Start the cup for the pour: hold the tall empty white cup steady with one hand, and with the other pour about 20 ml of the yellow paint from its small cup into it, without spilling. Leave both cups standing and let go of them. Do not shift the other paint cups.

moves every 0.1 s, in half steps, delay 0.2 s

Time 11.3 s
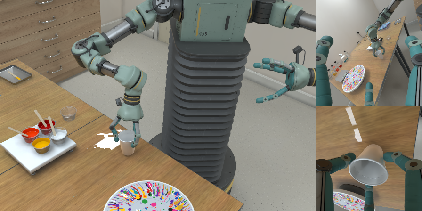C537 R480714491492597475599510507063t500461647i535520647m466520646e434659556 L590641496401507509510508599142t500582647i571459647m429459647e687624549

Rt500502499i496498499m503498499
Rt500501500i499500500m501499500
Rt500499500i501501500m500501500
Rt500498500i502501500m498501500
Rt500496500i503502500m497502500
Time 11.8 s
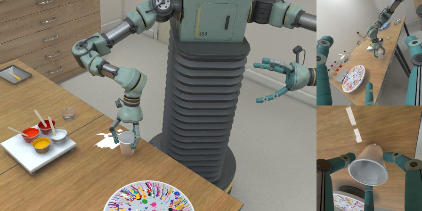C537 R479715491492597475599510507064t500460647i535520647m465520647e434659556 L590641496401507509510508599142t500582647i571459647m429459647e687624549

Rt500495500i504502500m496502500
Rt500490500i508505500m492505500
Rt500492500
hold
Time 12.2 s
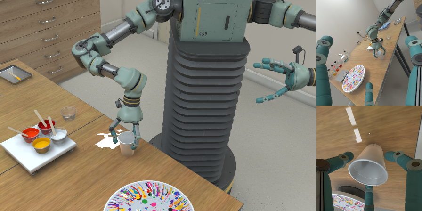C537 R479715491492597475599510507075t500454647i539522647m461522647e434659556 L590641496401507509510508599142t500582647i571459647m429459647e687624549

hold
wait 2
R502490504 L492502499492502499500t500492500i493504500m507504500
R503482506 L481510496480502498500t500488500i489506500m511506500
R503466510 L461524490461506494500t500489500i490506500m510506500
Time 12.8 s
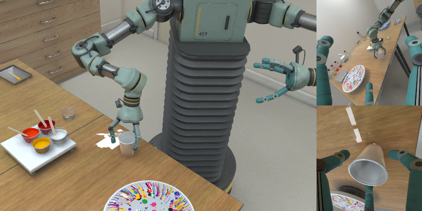C537 R479715491492597475599510507086t500449646i544525647m456525647e434659556 L590641496401507509510509599142t500582647i571459647m429459647e687624548

R504450514 L444536484443508492500t500491500i491505500m509505500
R504426520 L429546480430510490500t500494500i490506500m510506500
R498412522502498500500 L423552476422512489500t500495500i491505500m509505500
R467416514506492503500 L419552479420512489500t500495500i497502500m503502500
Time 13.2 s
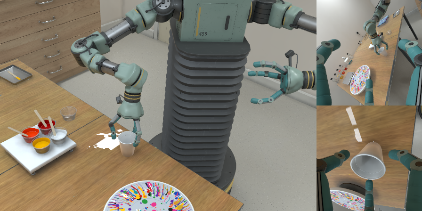C537 R480708493492597475599510507086t500449646i544525647m456525647e433655555 L582647493401514511515535593117t500567647i558467647m442467647e681627542

R432434502511486507500 L419552481418514489500t500493500i497502500m503502500
R402456489515480508500 L420550483420516489500t500501500i495503500m505503500
R391474482515478508500 L420550485420516487500t500491500i480511498m520511498
R389484478517478508500 L420550487420518487500t500497500i500500499m500500499
